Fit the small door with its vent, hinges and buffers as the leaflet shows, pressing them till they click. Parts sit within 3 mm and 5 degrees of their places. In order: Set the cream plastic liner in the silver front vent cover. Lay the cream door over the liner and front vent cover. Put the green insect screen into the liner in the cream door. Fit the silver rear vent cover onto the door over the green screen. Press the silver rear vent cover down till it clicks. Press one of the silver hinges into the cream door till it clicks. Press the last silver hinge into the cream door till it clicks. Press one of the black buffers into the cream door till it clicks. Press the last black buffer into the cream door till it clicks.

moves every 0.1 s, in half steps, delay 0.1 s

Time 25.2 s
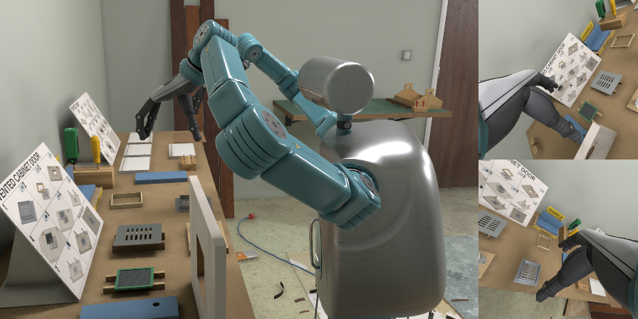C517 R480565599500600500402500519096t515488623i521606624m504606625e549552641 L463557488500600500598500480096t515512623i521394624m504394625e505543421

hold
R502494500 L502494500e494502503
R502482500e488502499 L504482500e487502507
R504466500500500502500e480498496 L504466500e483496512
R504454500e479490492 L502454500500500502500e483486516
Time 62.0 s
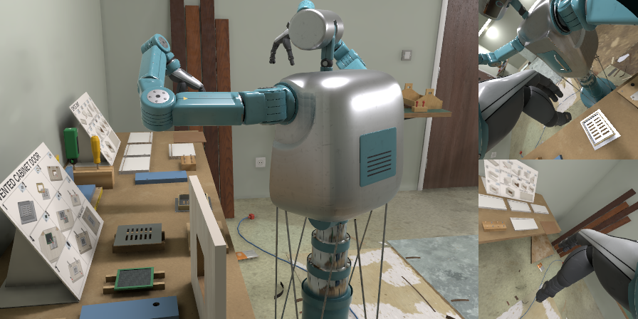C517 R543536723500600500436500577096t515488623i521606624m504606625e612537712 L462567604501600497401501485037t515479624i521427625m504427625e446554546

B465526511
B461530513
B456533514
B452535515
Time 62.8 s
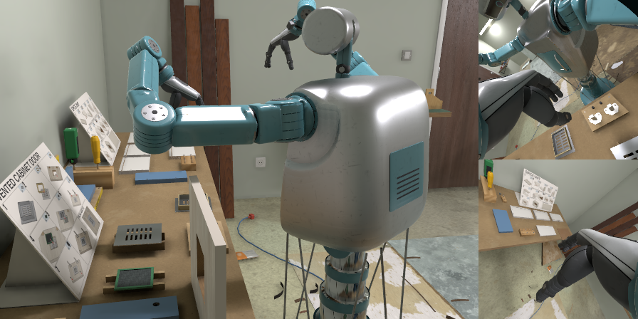C517 R536536674500600500430500572096t515488623i521606624m504606625e605537668 L465566549501600497403501477037t515479624i521427625m504427625e454554490

B444542518
B444542518
B444541517
B445540517
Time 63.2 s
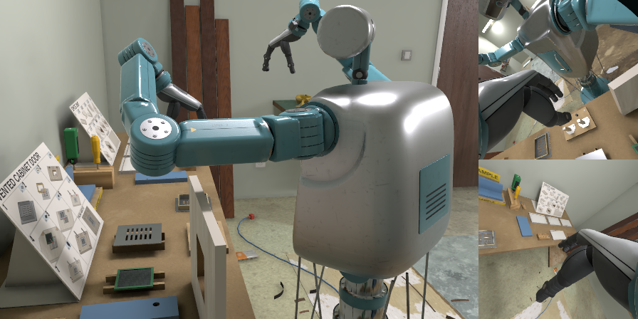C517 R533536641500600500427500568096t515488623i521606624m504606625e603537639 L469566512501600497404501472037t515479624i521427625m504427625e461554453

B448539516
B451537516
B454534515
B458531513
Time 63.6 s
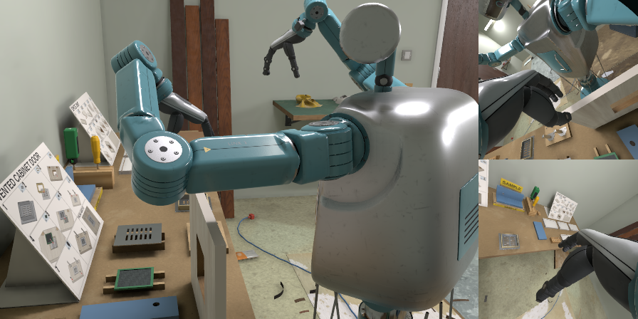C517 R533536610500600500423500564096t515488623i521606624m504606625e602537611 L475566478502600498406501467037t515479624i521427625m504427625e470554418

B463528511
B468524510
B474520509
B479516507
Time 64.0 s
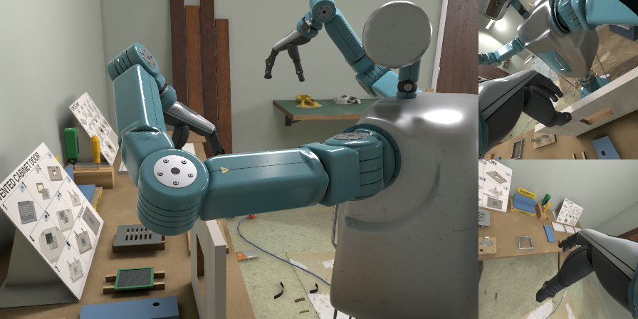C517 R533536587500600500421500561096t515488623i521606624m504606625e602537591 L480566453502600498407501464037t515479624i521427625m504427625e477554393

B485511505
B491507503
hold
hold
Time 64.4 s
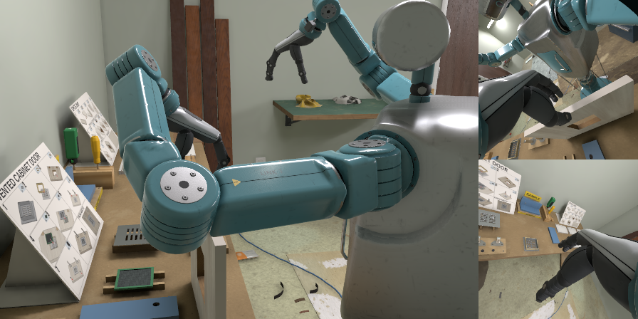C517 R534536577500600500420500560096t515488623i521606624m504606625e602537583 L483566442502600498407501462037t515479624i521427625m504427625e481554383

hold
hold
hold
hold
